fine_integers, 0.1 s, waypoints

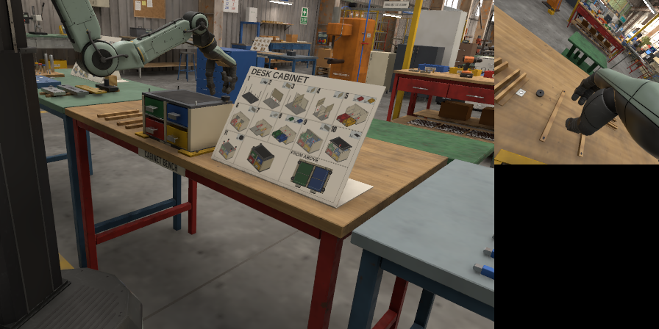R 402 489 1008, 2 1 -100, 51 86 2, 44, tips 19 24 149, 31 88 150, 8 88 150, -13 48 79. Base. Camera 885 -851 1233, -24 91 -34, 96 28 6
40236,48907,100825,8295,30123,309,4443,1927,2417,14877,3069,8781,15009,785,8761,14976,-1340,4835,7922,0,0,0

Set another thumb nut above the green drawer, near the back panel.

38308,52860,98987,4794,30967,611,4506,1915,2429,14876,3066,8776,15011,761,8848,14932,-1390,4832,7849,0,-1,9
